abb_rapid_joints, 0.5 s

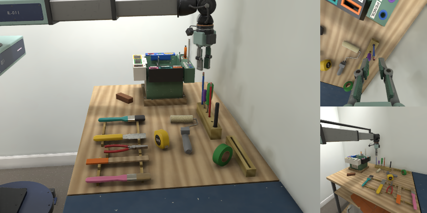R joints 8 92 214 205 -1 -91 -128, 924 -122 206, 1 -2 -100, 87 50 0, 24. Torso joints 691. Base. Camera 644 -1293 560, 8 91 -41, 100 -9 0
MoveAbsJ [7.6,92.1,214.4,204.8,-1.3,-91.2,-127.6], vmax, fine, tool0;
g_MoveTo 24.4;
Set_torso [691.2];
Set_base [0.0,0.0,0.0];

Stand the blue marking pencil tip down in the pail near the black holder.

MoveAbsJ [7.6,90.7,214.7,205.1,-1.4,-89.8,-127.5], vmax, fine, tool0;
